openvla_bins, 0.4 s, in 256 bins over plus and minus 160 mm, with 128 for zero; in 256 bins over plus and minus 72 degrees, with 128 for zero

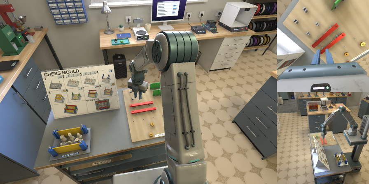R -3 29 850, 1 71 71, 91 29 -30, 18. Base. Camera 747, 0 -71 -71

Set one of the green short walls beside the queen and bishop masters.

188 93 163 128 162 162 41 128 128 128
